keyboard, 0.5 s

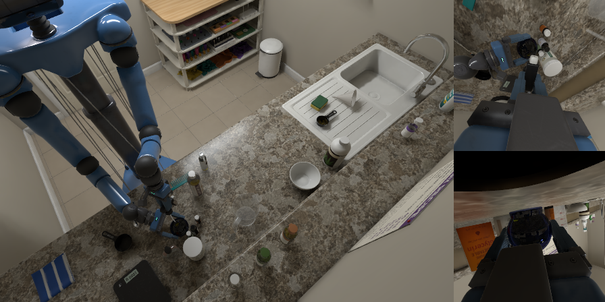R -272 1170 301, 91 34 -22, 23 0 97, 84. L -287 972 338, 10 95 -30, 88 -23 -42, 20. Base. Camera 1215, -4 86 52, 100 4 0

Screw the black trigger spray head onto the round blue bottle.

R> x6 L> x5
